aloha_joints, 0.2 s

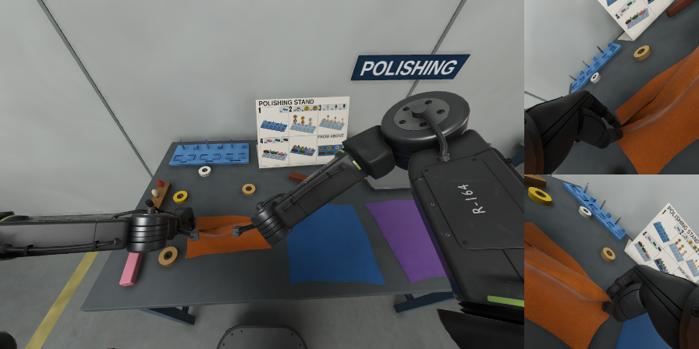R joints 106 11 -128 124 45 -69 125, 420 0 68, 1 0 -100, 100 7 1, 3, tips 13 33 103, 18 46 105, 4 50 105, -10 42 102, -24 44 91. L joints 92 68 -121 141 28 -70 94, 400 221 67, 0 0 -100, -100 -7 0, 0, tips 14 -29 104, 16 -42 105, 6 -38 53, -8 -36 47, -18 -35 43. Torso joints 746. Base. Head 0 45. Camera 135 2 569, 71 0 -71, 0 -100 0
[1.610, 1.184, -2.113, 2.459, 0.481, -1.214, 1.642, 0.00, 0.014, -0.029, 0.104, 0.016, -0.042, 0.105, 0.006, -0.038, 0.053, -0.008, -0.036, 0.047, -0.018, -0.035, 0.043, 1.849, 0.191, -2.234, 2.161, 0.786, -1.213, 2.190, 0.03, 0.013, 0.033, 0.103, 0.018, 0.046, 0.105, 0.004, 0.050, 0.105, -0.010, 0.042, 0.102, -0.024, 0.044, 0.091, 0.746, 0.000, 0.000, 0.000, 0.001, 0.784]

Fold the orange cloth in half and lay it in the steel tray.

[1.619, 1.182, -2.108, 2.459, 0.495, -1.217, 1.636, 0.00, 0.014, -0.043, 0.099, 0.016, -0.029, 0.099, 0.006, -0.038, 0.053, -0.008, -0.035, 0.048, -0.018, -0.036, 0.043, 1.857, 0.195, -2.230, 2.161, 0.795, -1.209, 2.182, 0.00, 0.014, 0.043, 0.099, 0.017, 0.039, 0.102, 0.003, 0.047, 0.104, -0.010, 0.042, 0.102, -0.023, 0.045, 0.091, 0.747, 0.000, 0.000, 0.000, 0.001, 0.784]
